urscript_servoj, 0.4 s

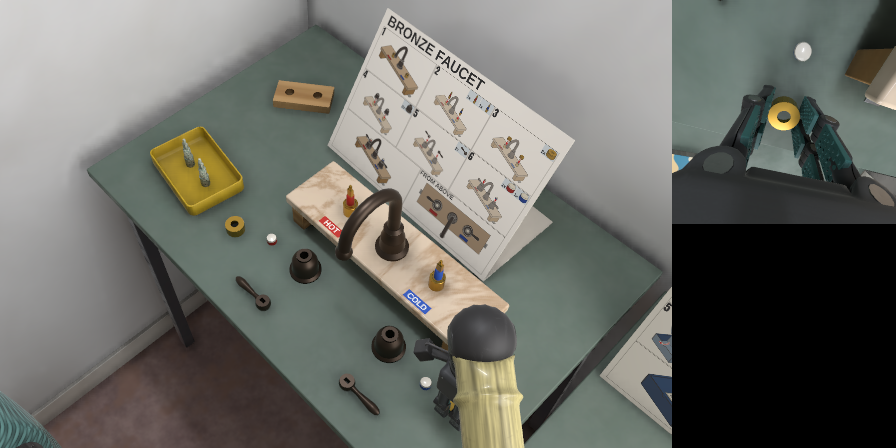R joints 127 108 64 125 -94 -104 -43, 429 -612 42, 0 -1 -100, 88 -48 0, 33. Torso joints 497. Camera -14 -563 1129, 54 18 -82, 29 -96 -1
servoj([2.2220, 1.8842, 1.1172, 2.1798, -1.6363, -1.8223, -0.7433])
rq_move(181)
set_torso([0.497])

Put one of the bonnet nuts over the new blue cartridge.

servoj([2.2678, 1.7365, 1.1783, 2.1205, -1.5124, -1.8844, -1.0817])
rq_move(255)
